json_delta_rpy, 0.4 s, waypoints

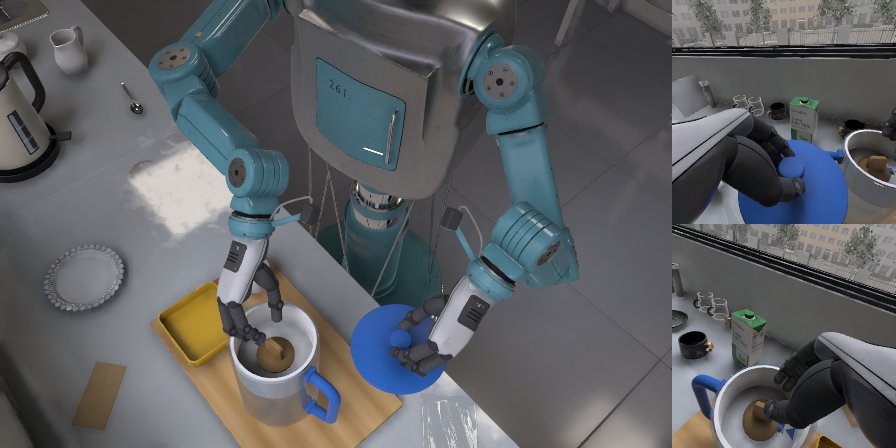R 583 151 1048, 3 46 -89, 100 -8 -1, 23, tips 15 28 124, 21 66 125, 4 66 125. L 501 332 1082, 23 -54 -81, -91 -42 3, 23, tips 15 -26 124, 22 -65 125, 4 -62 125. Camera 862 456 1860, -48 -33 -81, -59 81 3

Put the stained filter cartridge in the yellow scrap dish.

{"right": {"position": {"x": -0.4, "y": 2.8, "z": -14.3}, "rotation": {"roll": 0.0, "pitch": 0.0, "yaw": 0.7}, "grip": 0.21, "thumb": {"thumb_x": 0.5, "thumb_y": 4.0, "thumb_z": -0.5}, "index": {"index_x": 0.0, "index_y": -2.5, "index_z": -0.5}, "middle": {"middle_x": 0.0, "middle_y": -1.0, "middle_z": 0.0}}, "left": {"position": {"x": 0.5, "y": -0.4, "z": 0.1}, "rotation": {"roll": 0.0, "pitch": 0.0, "yaw": 0.1}, "grip": 0.09, "thumb": {"thumb_x": 2.6, "thumb_y": -19.0, "thumb_z": -5.0}, "index": {"index_x": -1.0, "index_y": 12.7, "index_z": -3.8}, "middle": {"middle_x": -0.4, "middle_y": 5.3, "middle_z": -1.7}}}
